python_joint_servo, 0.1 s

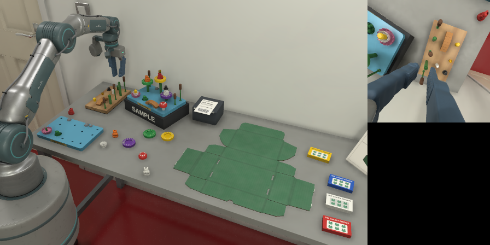R joints -9 53 54 0 73 6, 744 115 148, 0 0 -100, -5 100 0, 24. Torso joints 134. Base. Camera -438 -874 901, 73 37 -57, 45 -89 -1
arm.servo_j([-0.160, 0.925, 0.945, -0.002, 1.266, 0.110])
arm.gripper.move(0.024)
torso.move(0.134)
base.move(0.000, 0.000, 0.000)

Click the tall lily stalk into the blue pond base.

arm.servo_j([-0.159, 0.939, 0.912, -0.006, 1.278, 0.134])
